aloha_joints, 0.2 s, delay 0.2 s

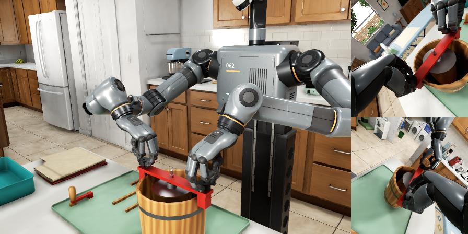R joints 50 29 -20 66 -104 93 113, 595 -78 235, -1 0 -100, -4 100 0, 23, tips 18 27 124, 25 66 124, 6 68 124, -13 40 62. L joints 40 53 -39 114 48 -72 35, 605 146 236, -1 0 -100, -93 36 1, 23, tips 17 -27 123, 25 -69 125, 6 -66 124, -13 -40 62. Torso joints 717. Camera 1134 516 576, -73 -63 -26, -65 76 -3
[0.698, 0.932, -0.677, 1.983, 0.844, -1.263, 0.607, 0.24, 0.017, -0.027, 0.123, 0.025, -0.069, 0.125, 0.006, -0.066, 0.124, -0.013, -0.040, 0.062, 0.864, 0.500, -0.343, 1.147, -1.809, 1.630, 1.965, 0.24, 0.018, 0.027, 0.124, 0.025, 0.066, 0.124, 0.006, 0.068, 0.124, -0.013, 0.040, 0.062, 0.717]

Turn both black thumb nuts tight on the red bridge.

[0.803, 0.936, -0.615, 1.742, 1.496, -1.230, -0.420, 0.10, 0.017, -0.030, 0.123, 0.026, -0.068, 0.125, 0.006, -0.065, 0.124, -0.013, -0.040, 0.061, 0.672, 0.559, -0.286, 1.565, -2.165, 1.405, 2.820, 0.09, 0.018, 0.029, 0.123, 0.025, 0.065, 0.124, 0.006, 0.066, 0.124, -0.013, 0.040, 0.061, 0.718]
